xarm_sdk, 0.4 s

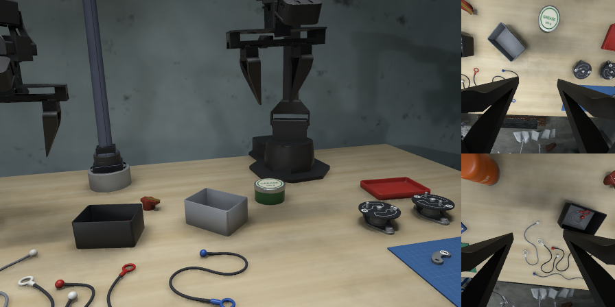R 270 -101 171, 1 -4 -100, -5 100 -4, 66. L 346 296 238, 0 2 -100, 10 100 2, 51. Camera 838 69 299, -92 28 -28, 30 95 -3
right.set_servo_cartesian([269.9, -101.3, 170.6, -177.9, 0.3, -176.8])
right.set_gripper_position(850)
left.set_servo_cartesian([346.3, 296.5, 238.5, 178.8, -0.3, 174.5])
left.set_gripper_position(657)

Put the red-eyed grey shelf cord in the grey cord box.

right.set_servo_cartesian([253.1, -171.3, 174.4, -178.2, 0.4, -176.8])
left.set_servo_cartesian([324.4, 212.0, 199.1, 178.5, -0.2, 170.6])
